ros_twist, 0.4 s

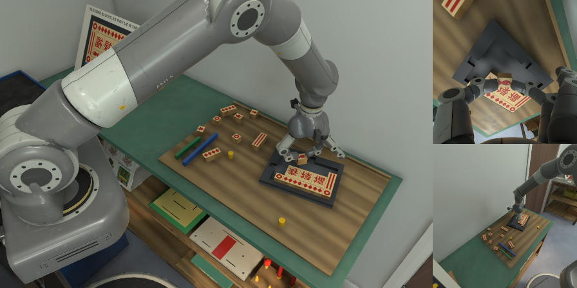R 701 15 77, 4 -1 -100, 96 -29 4, 22, tips 0 -24 158, 30 108 169, 0 21 160, -30 116 165. Camera 124 -485 805, 36 64 -68, 87 -49 0

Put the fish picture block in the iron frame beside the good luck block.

twist: {linear: {x: 0.077, y: -0.109, z: -0.007}, angular: {x: 0.00, y: 0.01, z: -1.23}}
gripper: {position: 0.007}
thumb: {thumb_x: 0.000, thumb_y: 0.000, thumb_z: 0.000}
index: {index_x: 0.000, index_y: 0.000, index_z: 0.000}
middle: {middle_x: 0.000, middle_y: 0.000, middle_z: 0.000}
ring: {ring_x: 0.000, ring_y: 0.000, ring_z: 0.000}
